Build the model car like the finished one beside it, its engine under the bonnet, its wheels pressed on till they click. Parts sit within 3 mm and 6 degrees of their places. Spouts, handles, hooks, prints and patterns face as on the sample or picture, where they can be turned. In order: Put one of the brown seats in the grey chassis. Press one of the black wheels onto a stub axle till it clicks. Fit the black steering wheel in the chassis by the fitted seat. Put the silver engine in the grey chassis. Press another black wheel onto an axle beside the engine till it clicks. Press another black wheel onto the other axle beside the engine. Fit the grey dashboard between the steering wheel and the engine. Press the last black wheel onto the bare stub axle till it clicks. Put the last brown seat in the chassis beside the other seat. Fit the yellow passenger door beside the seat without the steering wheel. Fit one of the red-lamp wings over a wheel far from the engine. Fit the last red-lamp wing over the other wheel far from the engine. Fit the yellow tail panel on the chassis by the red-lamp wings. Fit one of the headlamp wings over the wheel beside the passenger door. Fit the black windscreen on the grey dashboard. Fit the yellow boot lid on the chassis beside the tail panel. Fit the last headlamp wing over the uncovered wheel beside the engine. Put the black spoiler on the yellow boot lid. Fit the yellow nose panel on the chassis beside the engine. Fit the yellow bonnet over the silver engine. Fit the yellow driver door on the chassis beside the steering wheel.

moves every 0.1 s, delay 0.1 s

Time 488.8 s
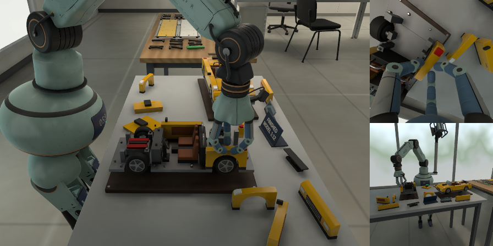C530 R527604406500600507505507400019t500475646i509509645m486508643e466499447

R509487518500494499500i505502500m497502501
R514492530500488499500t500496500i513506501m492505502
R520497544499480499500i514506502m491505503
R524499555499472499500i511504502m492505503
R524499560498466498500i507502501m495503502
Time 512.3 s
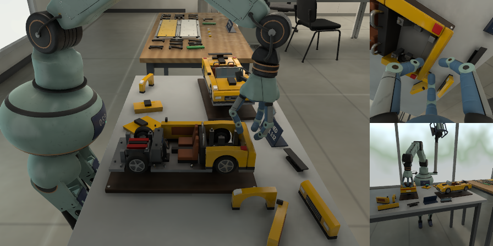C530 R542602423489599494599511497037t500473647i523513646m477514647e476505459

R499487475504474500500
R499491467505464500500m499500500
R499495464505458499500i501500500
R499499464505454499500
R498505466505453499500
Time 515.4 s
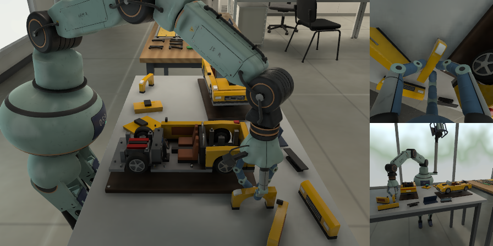C530 R542624391501600500498500600020t500480647i513510645m488511645e477526438

R499484500t500519491i494487494m507485493
R498469501i495486495m506484493
R496456503
R492444507i496485495m505483494
R485441512
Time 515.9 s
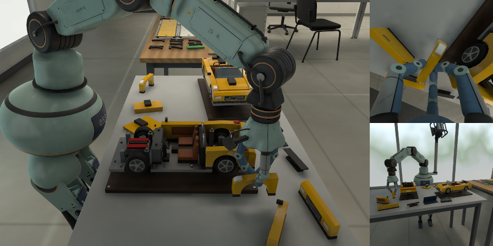C530 R541611392501600499498501600014t500480647i508510643m492510643e474518440

R476443518499500501500
R467452525498501501500t500521490i498485495m503483494
R458465532
R452479537499500501500
R448490539499500501500t500521489i499485495m501483494
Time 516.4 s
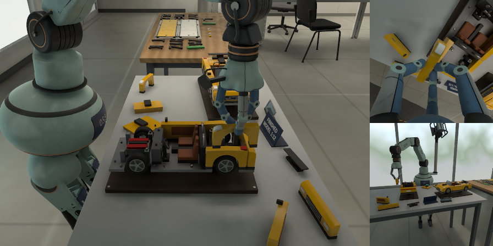C530 R526585403501600497499503600014t500479647i509509643m492509644e460490452

R447497540499500501500
R446500540498500501500i500485496
R447500539
R448501539499501501500
R448502539499501501500
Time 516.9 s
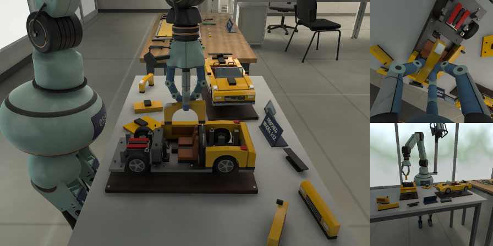C530 R498582424501600494499506600014t500478647i509508643m492509644e438470469

R448505539499500501500t500523489i501485496m500484495
R452510536499500501500
R462518527
R474526518
R488531507
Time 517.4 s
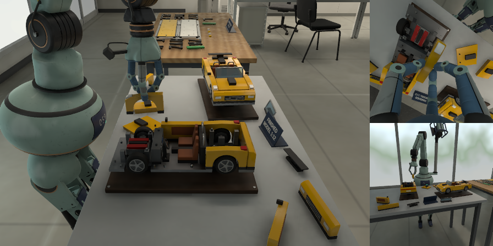C530 R472587443501600491500509600015t500478647i509508643m492509644e420463482

R499531499500500500500
R504523496
R503515497
R501507498
hold
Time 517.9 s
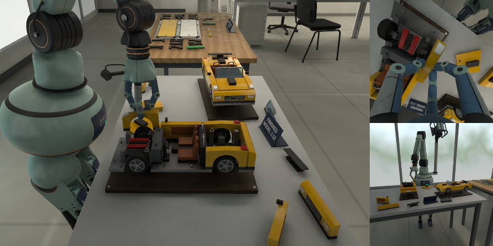C530 R470601444500600491500509600015t500478647i509508643m492509644e429466477

Rt500523488
hold
hold
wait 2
R502501499501501501500
R504502498
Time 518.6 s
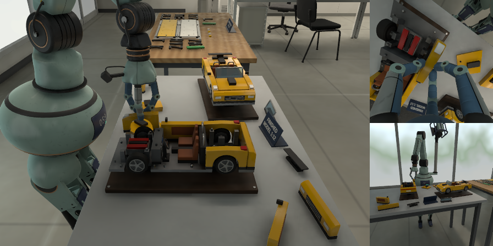C530 R470601444500600491500509600015t500478647i509508643m492509644e430466476

R504502498501501501500
R502502499501501501500
R500505499
R500509499
R500510500
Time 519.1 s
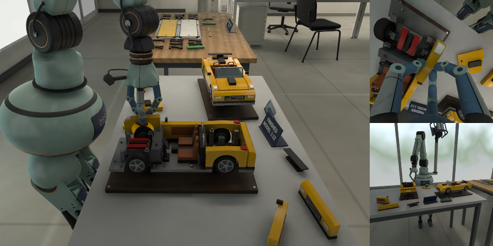C530 R471603443499600493502507600015t500478647i509508643m492509644e433467474

R501509500
R501507500
R500506500
R500507500
R500508500
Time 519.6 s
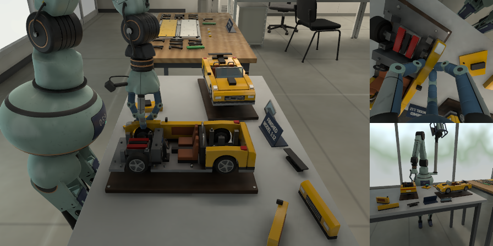C530 R471608443499600493502507600015t500478647i509508643m492509644e437469472

hold
hold
R500507500t500526486i497483494m503482494
R501509500t500529484i495482492m506481492
R500509500t500526487i482487486m518485485
hold
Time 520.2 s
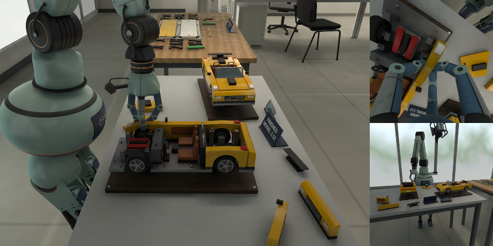C530 R471609443499600492502508600014t500479646i509508643m492509643e438470471

hold
hold
R500503500t500519492i488490492m512489491
R500500500500500500500t500507498i496496498m504496498
R500500500t500499500i501500500m499500500
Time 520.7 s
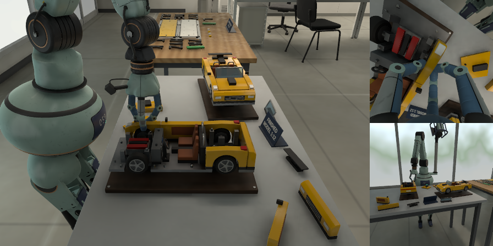C530 R471609442499600492502508600012t500480646i506509641m495509642e438470471

Rt500497500i503501500m497501500
Rt500496500i504501500m497501500
Ri503501500m497501500
Rt500498499
Rt500501499
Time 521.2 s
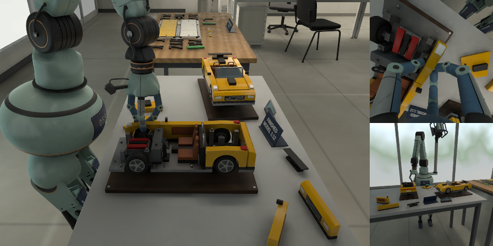C530 R471609442499600492502508600020t500475647i510511642m492511642e438470471

hold
R500499499
R500492498
R500483498
R500474499
R500469500t500497500i505502501m493502501
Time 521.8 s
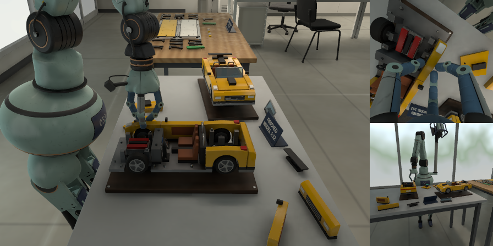C530 R471605442499600492502508600021t500476646i511512642m490512643e435468473

R500473500t500496501i509502503m490502503
R500483500i511502504m488502503
R500492500i509502503m491501503
Rt500499500i506501502m494501502
Rt500499500i504501501
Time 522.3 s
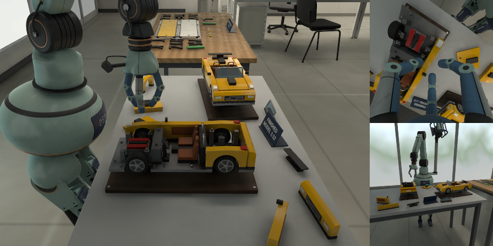C530 R471594442499600492502508600036t500472647i521513646m479514645e426465478

hold
Rm499500500
Rm499500500 B500496500
B499489500
B499480500
B499474500
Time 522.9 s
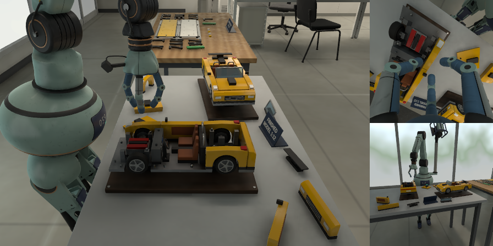C530 R471594440499600492502508600041t500471647i524514646m476514647e426465477

B499470501
B499469501
R500500500 B499471500
B499476500
B499483500
